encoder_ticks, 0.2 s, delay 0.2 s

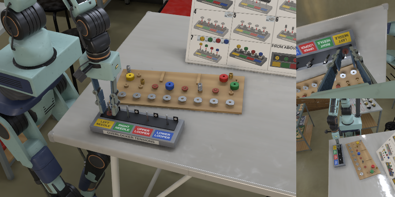R joints 10 12 -8 124 3 44 -117, 389 -108 55, 0 0 -100, -99 -13 0, 27. Torso joints 396. Base. Camera 1003 -885 870, -40 66 -63, 88 46 -8
2162,2188,1962,3463,2078,2544,719,27,396,0,0,2048

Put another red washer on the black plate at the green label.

2149,2138,1968,3432,2065,2623,741,35,396,0,0,2048
